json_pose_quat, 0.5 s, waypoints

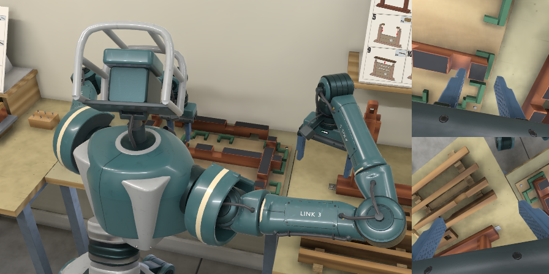R 310 -333 233, 0 0 -100, 0 100 0, 110. L 376 172 73, 1 0 -100, -34 94 -1, 44. Base. Camera -558 -625 948, 65 48 -58, 58 -81 -2
{"right": {"position": [0.310, -0.333, 0.233], "rotation": [0.000, 0.000, -1.000, -0.001], "gripper": 0.110}, "left": {"position": [0.376, 0.172, 0.073], "rotation": [0.005, -0.174, 0.985, -0.003], "gripper": 0.044}, "base": [0.000, 0.000, 0.000]}

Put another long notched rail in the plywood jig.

{"right": {"position": [0.310, -0.333, 0.234], "rotation": [0.000, 0.000, -1.000, 0.000]}, "left": {"position": [0.341, 0.317, 0.051], "rotation": [0.002, -0.178, 0.984, 0.000]}}
